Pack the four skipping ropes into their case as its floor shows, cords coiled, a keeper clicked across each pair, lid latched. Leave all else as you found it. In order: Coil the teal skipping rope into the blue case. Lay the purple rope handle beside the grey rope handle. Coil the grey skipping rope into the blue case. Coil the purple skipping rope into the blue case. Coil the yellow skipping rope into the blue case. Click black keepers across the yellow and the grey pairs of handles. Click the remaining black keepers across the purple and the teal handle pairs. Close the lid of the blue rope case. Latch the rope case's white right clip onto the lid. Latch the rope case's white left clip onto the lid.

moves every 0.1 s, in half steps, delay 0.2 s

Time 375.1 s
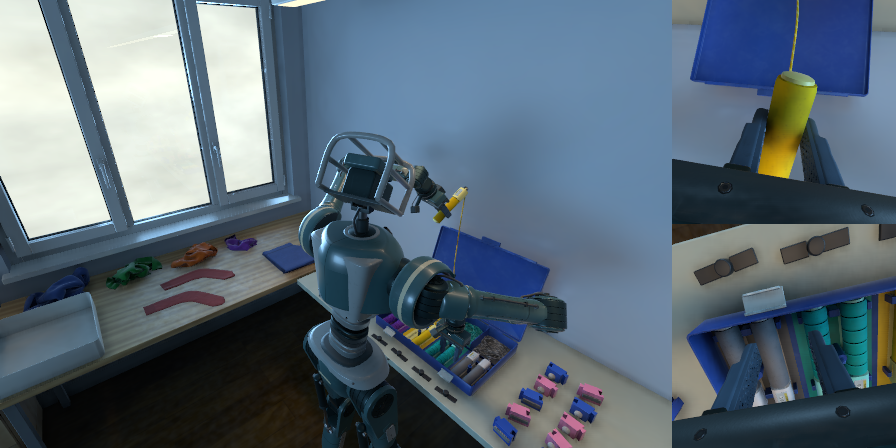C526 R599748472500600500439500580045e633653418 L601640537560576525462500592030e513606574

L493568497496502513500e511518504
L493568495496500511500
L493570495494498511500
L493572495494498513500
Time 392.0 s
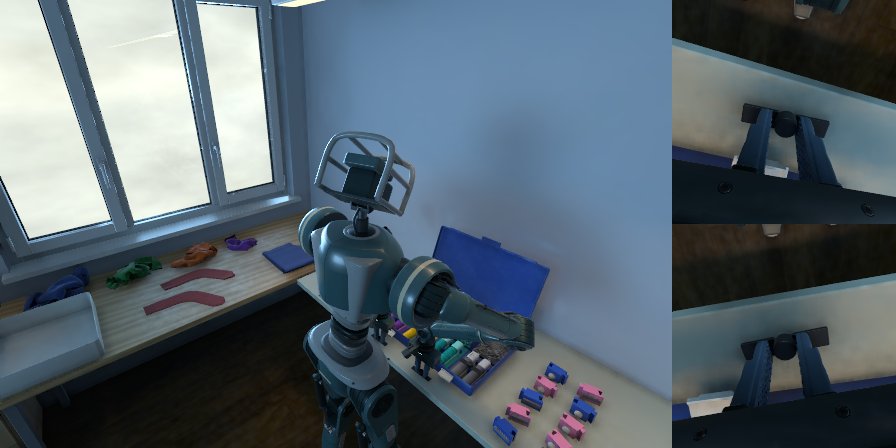C526 R577770471501600500435500576020e623677427 L544769515501600500435501576019e515674572

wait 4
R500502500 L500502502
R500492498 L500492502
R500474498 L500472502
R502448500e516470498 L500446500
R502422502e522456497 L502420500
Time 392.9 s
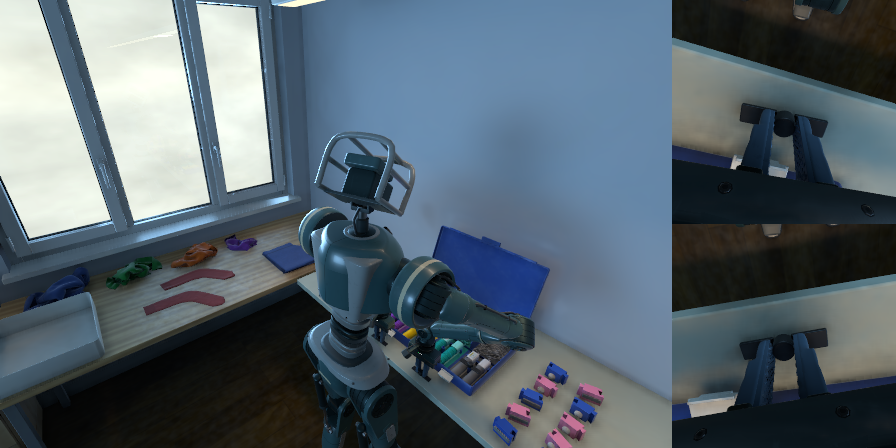C526 R576769471501600500435500576019e624676426 L544768515500600500435501576019e515673573

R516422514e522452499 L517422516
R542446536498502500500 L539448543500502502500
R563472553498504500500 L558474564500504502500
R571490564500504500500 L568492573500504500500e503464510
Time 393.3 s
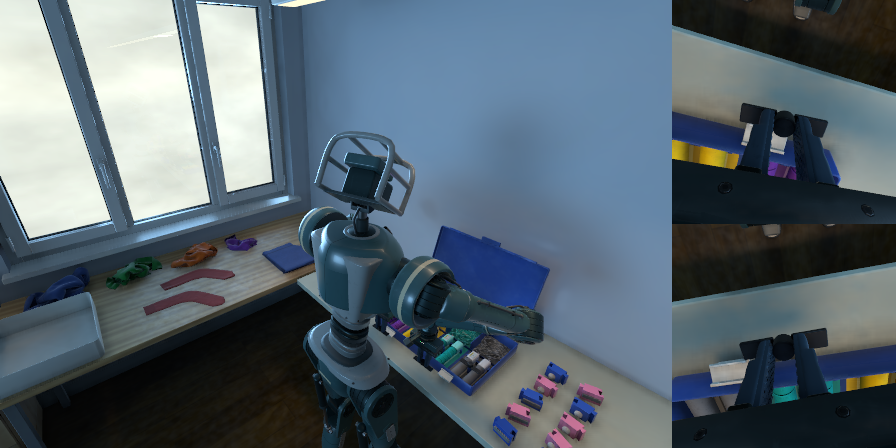C526 R579754473501600500435500576019e628667426 L546753518501600500435500576020e515663578

R573498566500504500500 L570500574500504500500e507472505
R573500564502504500500 L568502571500504500500e507480503
R563500555502504500500 L558502562500504498500e508490499
R545502540 L541502544e508492499
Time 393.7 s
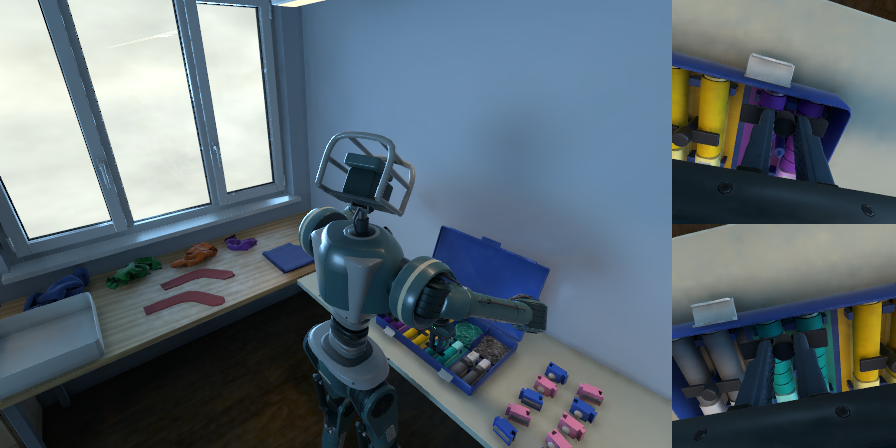C526 R594752487500600499437501578019e629663431 L560751533500600500437500578019e516657579

R526500522 L524500527
R511500508 L510500511500502500500
hold
hold
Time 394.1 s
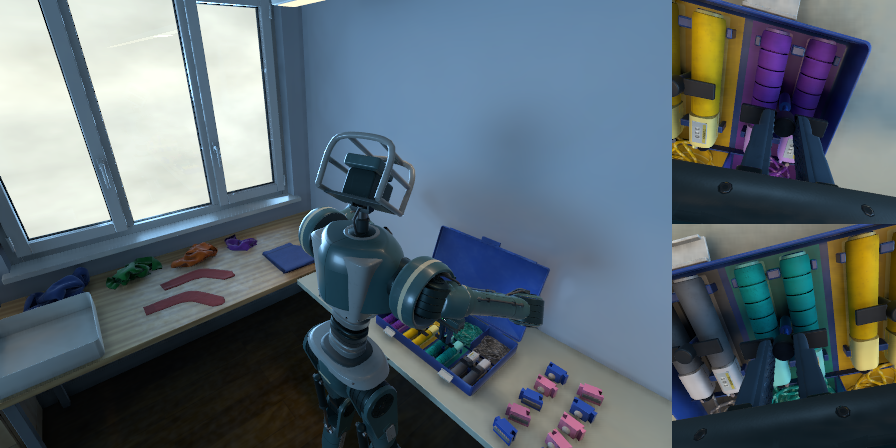C526 R603752494500600500438500579019e629662433 L568751542500600499439501579019e517655579

hold
hold
R500518500 L500518500
R500534500498498502500 L498532500502502500500
R498534500 L498530500
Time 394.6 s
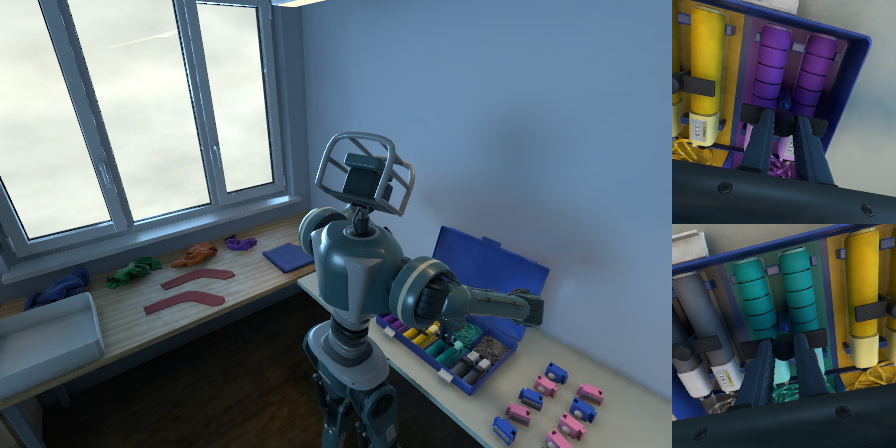C526 R603753494500600500438500579019e629663434 L568752541500600499439501579019e517656579

R500524500500498500500 L500520500
R500516500 L498516500
R500514500 L498514500
R500514500 L500512500
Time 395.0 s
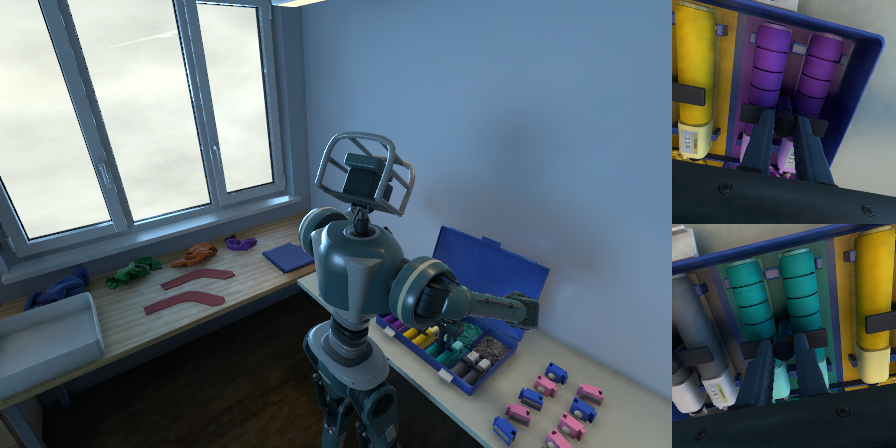C526 R603759494500600499437500578019e627666435 L568758541500600500440500580019e518659578

R500514500 L500512500
hold
hold
L500504500
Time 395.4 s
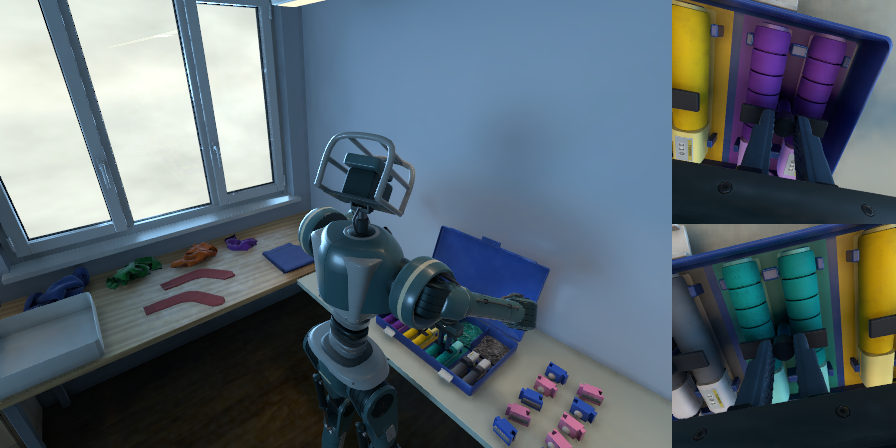C526 R603761494500600500437500578019e627667435 L568759541501600500440500580019e518661577

hold
R500508498
R500514498e499500504 L500512500500500502500
R500522500 L500520500
R500530500 L500530498
R500538500 L500536498
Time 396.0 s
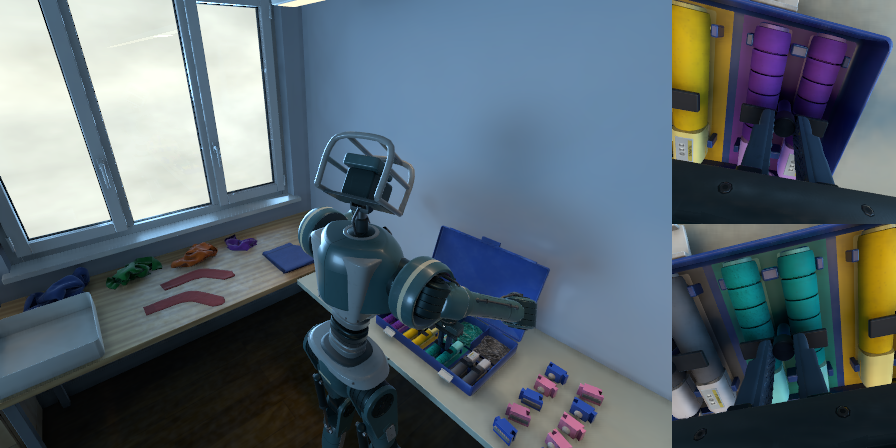C526 R603761495500600500437500578019e627667436 L568760541500600501440499580019e518661577

L500538498
L500536498
R500526498 L500524498
R500514498 L500512498
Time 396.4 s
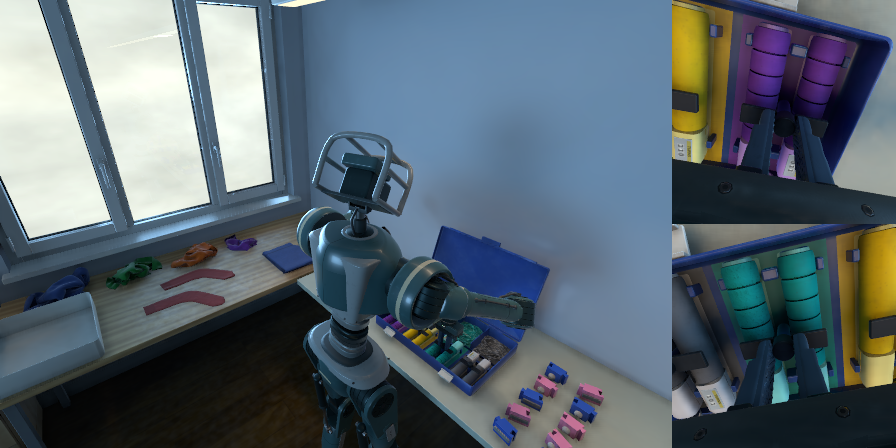C526 R603761495500600500437501578019e626667436 L568760541500600501440500580019e518661577

R500506498 L500504498
R500500498 L500500498
L500498498
hold
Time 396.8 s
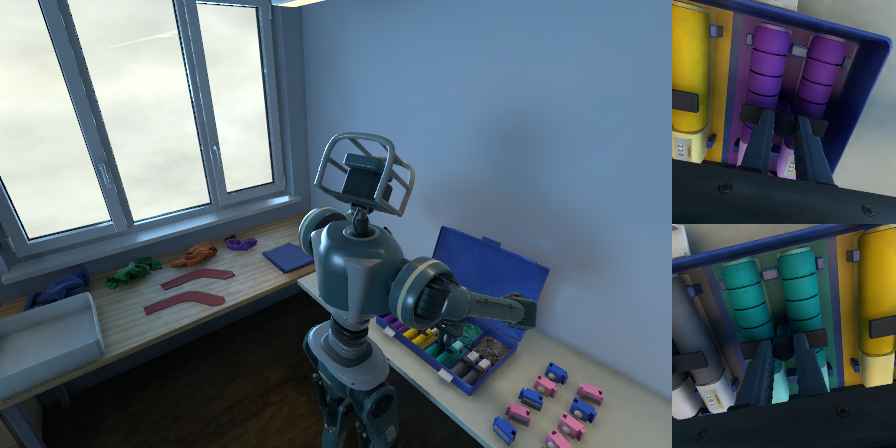C526 R603761495500600500437500578019e627667435 L568760541500600500440500580019e518661577

hold
hold
R500500500500500500517 L500498498500500502517
hold
hold
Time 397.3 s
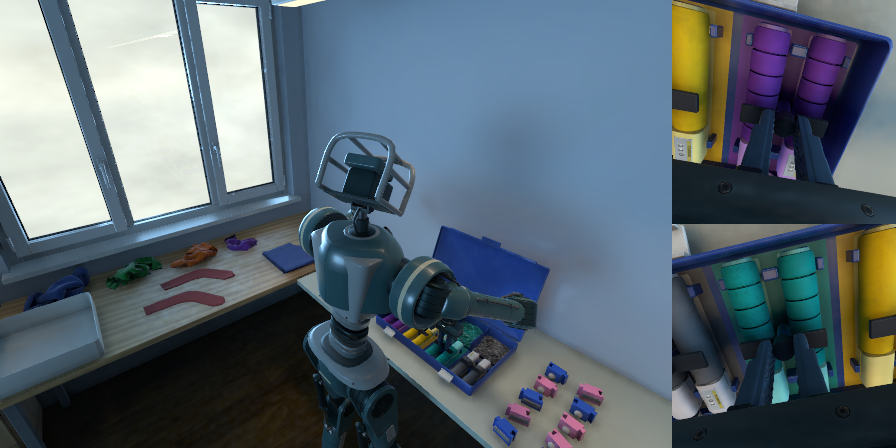C526 R603761495500600500437500578020e627667435 L568760541500600500440500580022e518661577

R500500500
hold
hold
R500496500 L500498500
R500478500 L500478500e499482506
